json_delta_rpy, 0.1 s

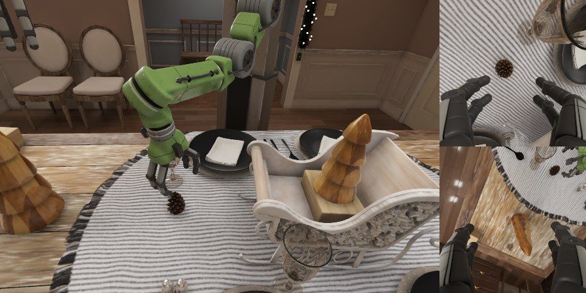R 688 -67 445, 0 0 -100, 26 97 0, 126, tips 18 -74 147, 18 74 147, -18 74 147, -18 -74 147. L 544 253 132, -18 3 -98, -98 -1 18, 77, tips 18 46 146, 18 -47 147, -18 -46 147, -18 46 147. Camera 828 622 548, -64 -52 -56, -65 76 3

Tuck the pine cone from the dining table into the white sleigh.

{"left": {"position": {"x": 2.0, "y": -2.6, "z": -6.7}, "rotation": {"roll": -0.2, "pitch": 0.0, "yaw": 0.0}}}
